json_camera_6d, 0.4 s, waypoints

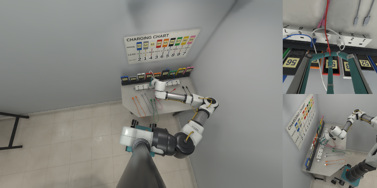R 109 -130 1094, -13 -22 97, -95 -24 -18, 0, tips 0 -4 201, 3 4 200, -5 5 200. Base. Camera 1079, 0 -36 -93
{"arm": {"position": [0.109, -0.130, 1.094], "rotation": [-0.272, 0.945, 0.181, -0.953, -0.240, -0.184], "gripper": 0.000, "thumb": [0.000, -0.004, 0.201], "index": [0.003, 0.004, 0.200], "middle": [-0.005, 0.005, 0.200]}, "base": [0.000, 0.000, 0.000]}

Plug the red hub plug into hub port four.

{"arm": {"position": [0.121, -0.122, 1.095], "rotation": [-0.345, 0.938, 0.026, -0.930, -0.338, -0.144], "gripper": 0.017, "thumb": [0.000, 0.014, 0.194], "index": [-0.013, -0.008, 0.192], "middle": [0.013, -0.008, 0.192]}, "base": [0.000, 0.000, 0.000]}
